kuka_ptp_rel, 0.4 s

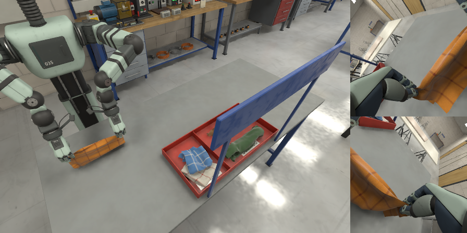R joints 122 2 23 104 25 11 5, 523 -117 105, -14 0 -99, 99 -4 -14, 0, tips 11 30 106, 18 42 106, 1 43 106, -11 39 102. L joints 92 26 75 96 64 27 -23, 528 94 103, -14 0 -99, -99 2 14, 0, tips 14 -31 106, 18 -42 105, 7 -42 106, -11 -38 102. Torso joints 835. Base. Camera 1115 25 770, -58 39 -72, 57 82 -1

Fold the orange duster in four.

R: PTP_REL {A1 -3.72, A2 -0.53, A3 -0.87, A4 -6.51, A5 -1.32, A6 -3.17, A7 -2.21}
R: GRIP(0.0)
L: PTP_REL {A1 -1.43, A2 -2.15, A3 -1.11, A4 -7.06, A5 -3.21, A6 -2.38, A7 -4.71}
